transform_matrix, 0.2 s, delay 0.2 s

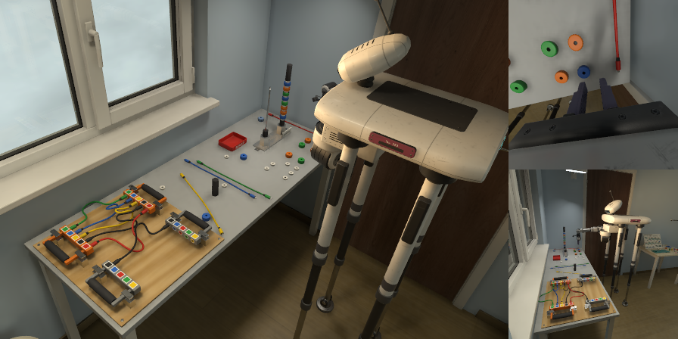R 502 -525 118, -1 -8 -100, 2 -100 8, 24. Base. Camera -228 1194 1155, 45 -67 -60, -80 -60 7
matrix: 1.000 0.020 -0.010 0.502 0.020 -0.996 -0.084 -0.525 -0.012 0.084 -0.996 0.118; gripper: 0.024
base: 0.000 0.000 0.000

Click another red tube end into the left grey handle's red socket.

matrix: 1.000 0.020 -0.007 0.489 0.019 -0.992 -0.121 -0.589 -0.010 0.121 -0.993 0.064
